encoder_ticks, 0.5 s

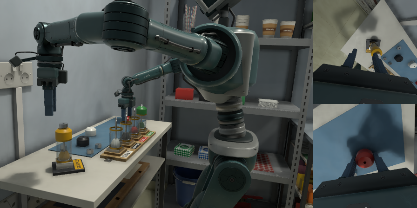R joints 80 45 -102 76 -92 70 -138, 525 -296 28, -1 0 -100, -16 -99 0, 50. L joints 109 65 -109 93 -83 88 -122, 468 386 212, 0 0 -100, 51 -86 0, 47. Torso joints 461. Base. Camera -21 978 369, 28 -94 -18, -96 -29 5
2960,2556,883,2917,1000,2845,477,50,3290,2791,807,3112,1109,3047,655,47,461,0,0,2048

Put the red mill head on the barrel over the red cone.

2999,2571,894,2979,1002,2888,519,40,3290,2792,807,3112,1109,3047,654,47,461,0,0,2048
